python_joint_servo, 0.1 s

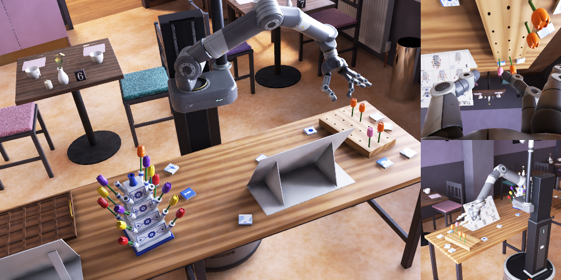R joints -69 55 39 84 -98 85 19, 177 652 228, 56 7 -82, -3 100 7, 47, tips 0 -36 176, 30 124 157, 0 34 178, -30 124 157. Torso joints 816. Base. Camera 1730 -144 1296, -79 9 -60, 19 98 -10
arm.servo_j([-1.197, 0.960, 0.675, 1.468, -1.706, 1.490, 0.327])
arm.gripper.move(0.047)
arm.move_thumb(0.000, -0.036, 0.176)
arm.move_index(0.030, 0.124, 0.157)
arm.move_middle(0.000, 0.034, 0.178)
arm.move_ring(-0.030, 0.124, 0.157)
torso.move(0.816)
base.move(0.000, 0.000, 0.000)

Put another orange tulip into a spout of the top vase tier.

arm.servo_j([-1.252, 1.057, 0.658, 1.300, -1.704, 1.450, 0.159])
